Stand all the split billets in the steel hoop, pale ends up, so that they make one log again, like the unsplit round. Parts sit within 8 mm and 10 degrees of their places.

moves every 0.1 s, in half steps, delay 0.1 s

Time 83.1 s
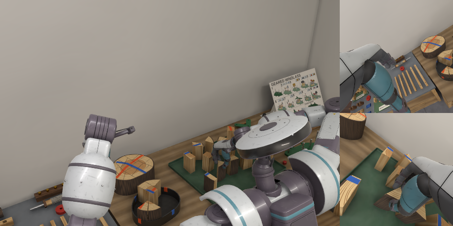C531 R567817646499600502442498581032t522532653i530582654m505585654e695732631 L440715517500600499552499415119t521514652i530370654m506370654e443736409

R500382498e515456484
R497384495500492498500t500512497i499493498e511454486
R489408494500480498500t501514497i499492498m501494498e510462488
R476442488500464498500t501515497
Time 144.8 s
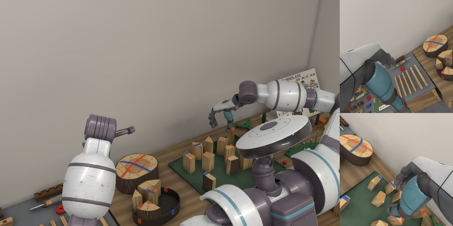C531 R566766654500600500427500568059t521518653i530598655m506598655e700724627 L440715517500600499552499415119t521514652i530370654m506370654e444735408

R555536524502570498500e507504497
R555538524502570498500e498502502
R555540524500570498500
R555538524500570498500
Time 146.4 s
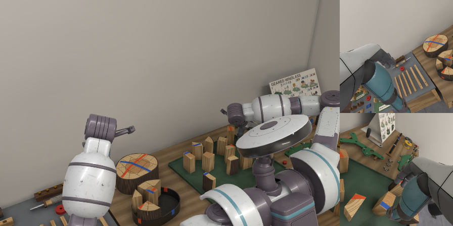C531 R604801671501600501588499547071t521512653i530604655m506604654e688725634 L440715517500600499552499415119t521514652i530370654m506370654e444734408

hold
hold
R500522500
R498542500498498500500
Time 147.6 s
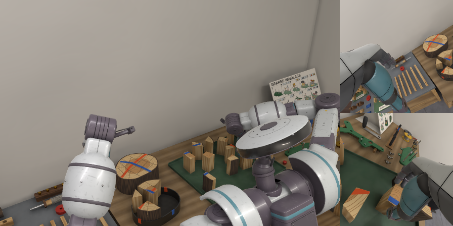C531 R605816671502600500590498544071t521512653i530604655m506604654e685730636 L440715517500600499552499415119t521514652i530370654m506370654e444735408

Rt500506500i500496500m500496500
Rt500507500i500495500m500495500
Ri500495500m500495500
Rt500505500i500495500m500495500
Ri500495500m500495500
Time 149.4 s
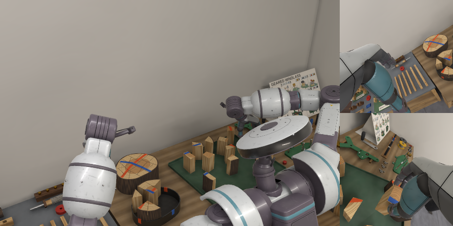C531 R602788669501600501589499546054t521521653i530595655m506596654e685716634 L441715517500600499552499415119t521514652i530370654m506370654e444735408

R389492427498484498500e400452523
R387500427498482500500e388440515
R387500425500482500500e384446512
R389500425500484500500e384466512
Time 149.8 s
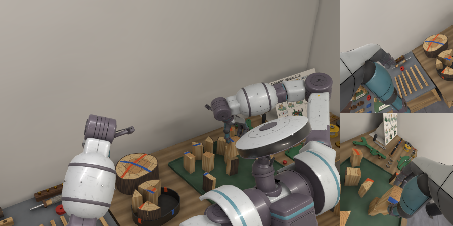C531 R580784655502600501583498556054t521521653i530595655m506596654e665702637 L440715517500600499552499415119t521514652i530370654m506370654e444735409

R388500423498484502500e378454499
R387500425498484502500e374446488
R385498427498482502500e377460486
R387500425498482502500e382484489
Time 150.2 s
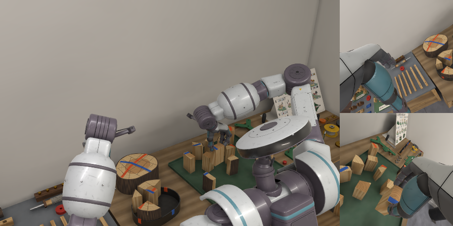C531 R557783639502600501576497565054t521521653i530595655m506596654e639692636 L440715517500600499552499415119t521514652i530370654m506370654e444735409

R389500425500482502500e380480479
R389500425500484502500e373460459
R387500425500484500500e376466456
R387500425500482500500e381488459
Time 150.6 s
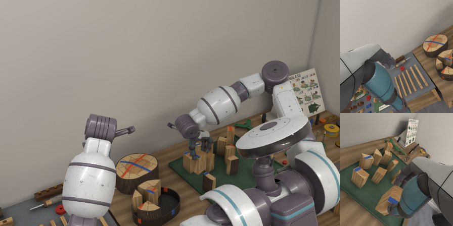C531 R536784626502600501568498573054t521521653i530595655m506596654e613686631 L440715517500600499552499415119t521514652i530370654m506370654e444735409

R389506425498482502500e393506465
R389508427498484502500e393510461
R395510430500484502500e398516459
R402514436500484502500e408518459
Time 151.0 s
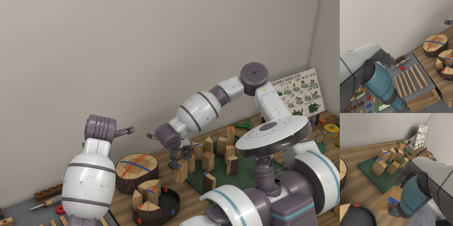C531 R510785608503600501558498581054t521521653i530595655m506596654e588686622 L440715517500600499552499415119t521514652i530370654m506370654e444735409

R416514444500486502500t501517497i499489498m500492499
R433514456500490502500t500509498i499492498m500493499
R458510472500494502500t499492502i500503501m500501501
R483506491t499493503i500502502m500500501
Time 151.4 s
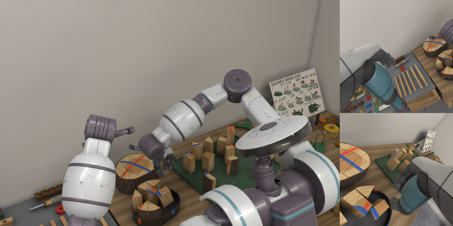C531 R492787596503600501550498587025t523540650i529582653m506587653e571690614 L440715517500600499552499415119t521514652i530370654m506370654e444735409

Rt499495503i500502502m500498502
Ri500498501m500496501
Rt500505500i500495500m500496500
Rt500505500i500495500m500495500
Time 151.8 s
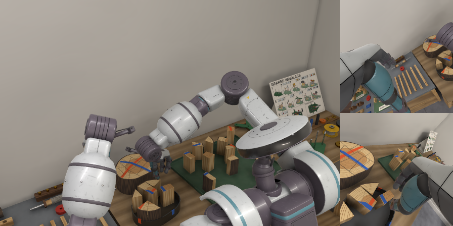C531 R490788595502600501549498587030t521534653i529583655m506585655e569691613 L440715517500600499552499415119t521514652i530370654m506370654e444735408

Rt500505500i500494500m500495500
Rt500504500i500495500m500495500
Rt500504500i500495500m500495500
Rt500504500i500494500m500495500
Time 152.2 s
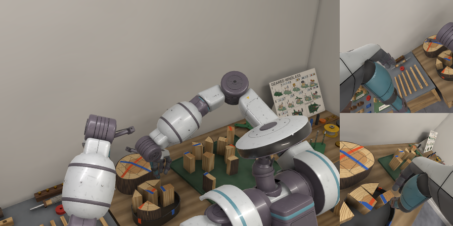C531 R490788595502600501549498587019t522539653i529577655m506580655e569691613 L440715517500600499552499415119t521514652i530370654m506370654e444735408

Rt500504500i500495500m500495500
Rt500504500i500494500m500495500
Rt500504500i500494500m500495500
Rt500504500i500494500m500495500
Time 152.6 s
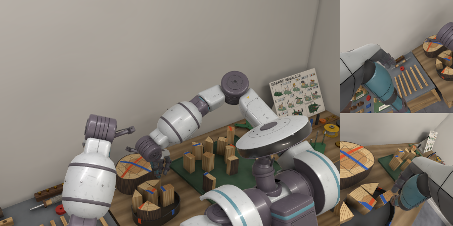C531 R490788595502600501549498587008t522544653i529571655m506574655e569691613 L440715517500600499552499415119t521514652i530370654m506370654e444735408

Rt499499500i500501500m500499500
R504506503500504500500t499494500i500509500m500505500
R507512507500508500500t500490500i500516501m500509500
R508518510500514500500t500489500i500514500m500511500
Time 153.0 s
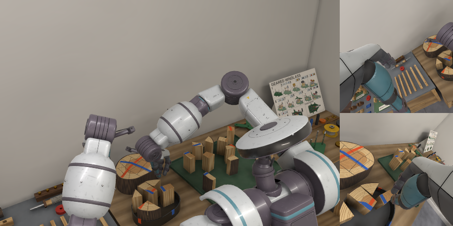C531 R490788595502600501550498587005t521545653i529569655m506571655e569691613 L440715517500600499552499415119t521514652i530370654m506370654e444735408

R510522512500516500500t500489500i500512500m500511500
R512524514500518500500t500488500i500510499m500511500
R514524515500518500500t500488500i500511500m500511500
R514526515500520500500t500488500i500511500m500512500
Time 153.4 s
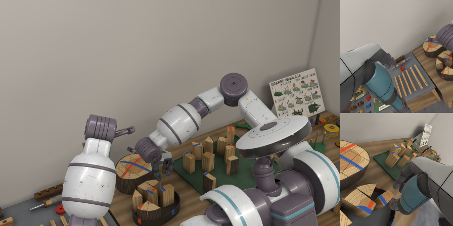C531 R492793597502600501559498581033t521532653i530585655m506585655e569694615 L440715517500600499552499415119t521514652i530370654m506370654e444735408

R514530513500520500500t500488500i500511500m500512500
R512532512502520500500t500488500i500511500m500512500
R510530510502520500500t500491500i500509500m500509500
R507528507500520500500
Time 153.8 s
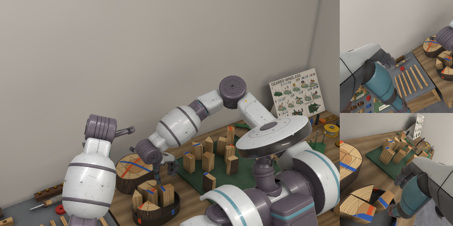C531 R495799600502600501570498572062t521517653i530599655m506600655e569698617 L440715517500600499552499415119t521514652i530370654m506370654e444735408

R505526505500516500500m500502500e493516503
R503524505500514500500e494512501
R504522503500510500500
R502520500500506500500
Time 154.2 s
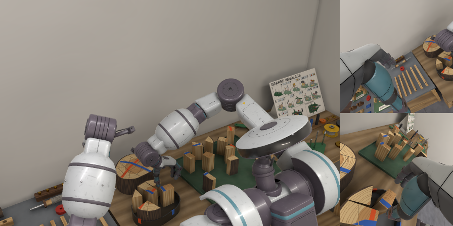C531 R496804601501600501578498562072t521512653i530604655m506604655e567702618 L440715517500600499552499415119t521514652i530370654m506370654e444735408

R500516500
R500510500
R500504500
hold
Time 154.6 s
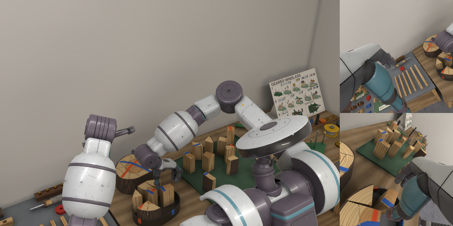C531 R496808601502600501580498560072t521512653i530604655m506604655e567704618 L440715517500600499552499415119t521514652i530370654m506370654e444735408

R500500500
R500502500
R500516502
R502532502e491508496
R504540503e487504492
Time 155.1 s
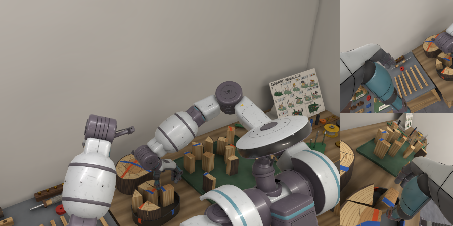C531 R496810602502600501580498560072t521512653i530604655m506604655e566705618 L440715517500600499552499415119t521514652i530370654m506370654e444735408

R502534500e484498487
R500522500e491498492
hold
hold
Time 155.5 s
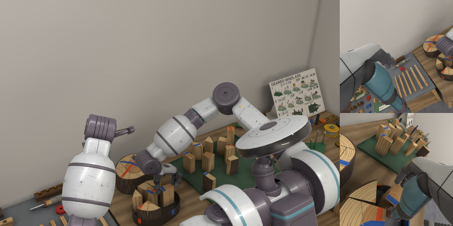C531 R497816602502600501580498560072t521512653i530604655m506604655e564705617 L440715517500600499552499415119t521514652i530370654m506370654e444735408

hold
Rt500501500m500499500
Rt500505500i500496500m500495500
hold
Rt500505500m500495500
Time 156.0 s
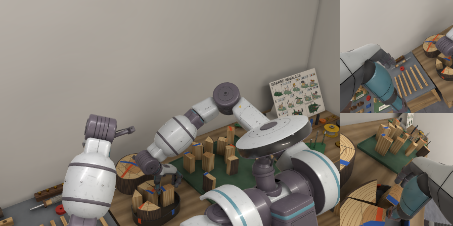C531 R497816602501600501580498560070t521513653i530604655m506603655e564705617 L440715517500600499552499415119t521514652i530370654m506370654e444735408

Rt500504500i500495500m500495500
Ri500495500m500495500
Rt500503500i500495500m500495500
Rt500499500i500499500m500495500
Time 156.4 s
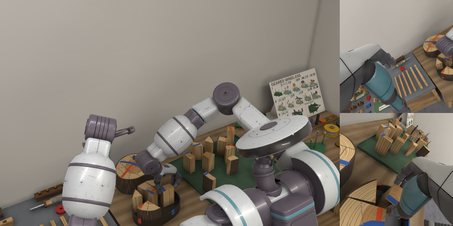C531 R497816602501600501580498560059t521518653i530598655m506597655e564705617 L440715517500600499552499415119t521514652i530370654m506370654e444735408

Rt500501500i500498500m500499500
Rt501509499i500494499m500498499
Rt501517498i500490499m500497499
Rt501519497i500489498m500495498
Rt501519497i500487498m500493498
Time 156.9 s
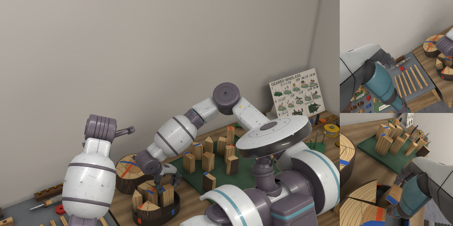C531 R497816602501600501580498560055t521519653i530596655m506595655e564705617 L440715517500600499552499415119t521514652i530370654m506370654e444735408

R500496500
R500490500
R501488494500496500500m500493499e507504507
R500490488500492500500e510510512
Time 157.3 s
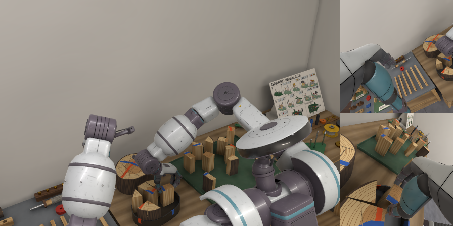C531 R497815602501600501580498561055t521520653i530595655m506594654e564705617 L440715517500600499552499415119t521514652i530370654m506370654e444735408

R499494482500484500500e509522516
R496496479500476500500e507526516
R490500474500472500500e504520511
R486498475500470500500e499518506
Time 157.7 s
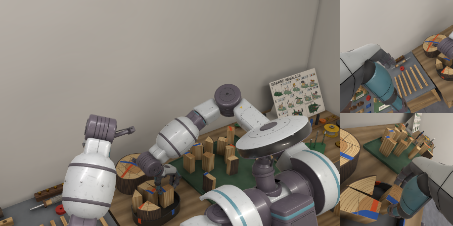C531 R496814598501600501571498571055t521520653i530595655m506594655e566709619 L440716517500600499552499415119t521514652i530370654m506370654e444735408

R481500478500470500500e496512501
R480502484500472500500e497520506
R481498491500476502500e497512504
R487500494500482502500e498506502
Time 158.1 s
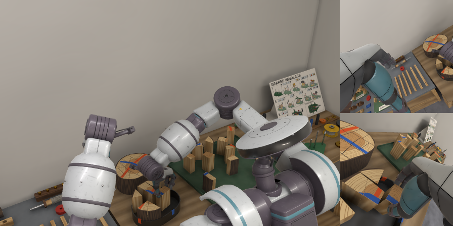C531 R492814594501600502555498584055t521520653i530595655m506594655e565712620 L440715517500600499552499415119t521514652i530370654m506370654e444735408

R491498496500490502500e498500500
Re498502500
hold
hold
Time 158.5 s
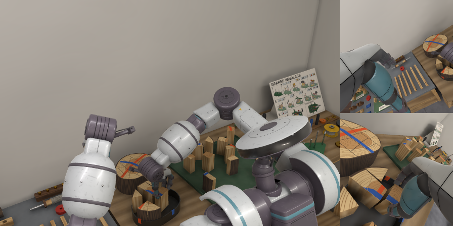C531 R491814593501600501549499587055t521520653i530595655m506594655e565713620 L440715517500600499552499415119t521514652i530370654m506370654e444735409

R495506505500492500500
R492514509500486498500
R495514507500488498500
hold
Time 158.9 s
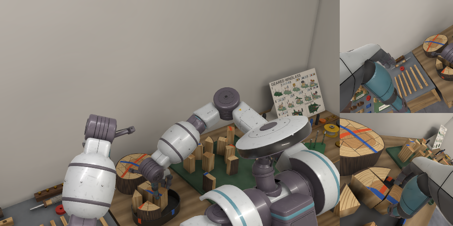C531 R490816594502600501544498590055t521520653i530595655m506594655e565714620 L440715517500600499552499415119t521514652i530370654m506370654e444735409

R500502500
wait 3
Rt501514498i500490499m500495499
Rt500505500i500497500m500498500
Rt500499500i500501500m500501500
hold
Ri500501500m500501500
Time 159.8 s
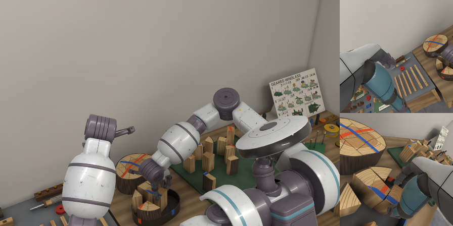C531 R490816594501600502543498590057t521518653i530596655m506595655e564714620 L440715517500600499552499415119t521514652i530370654m506370654e444735409

Rt500499500i500501500m500501500
Rt500497500i500503500m500503500
Ri500504500m500504500
Ri500502500m500503500
Rt501500500m500502500
